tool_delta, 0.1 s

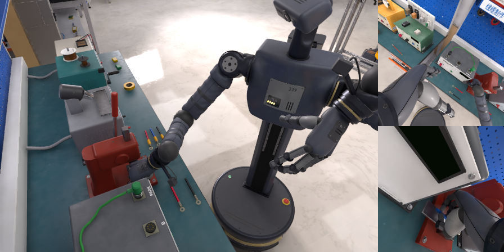R -197 831 565, -18 94 27, -91 -5 -42, 0, tips 17 36 106, 19 55 108, 6 44 66, -10 41 59, -22 41 53. L 211 415 395, -56 66 50, 29 -41 86, 96, tips 15 12 123, 21 -106 124, 4 -106 125, -13 -107 122, -28 -104 102. Camera 893, 0 68 73, 100 0 0

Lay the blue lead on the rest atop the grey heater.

R498501494500500500500t501504498i501496498m500500498r500501499l500501498 L500500500
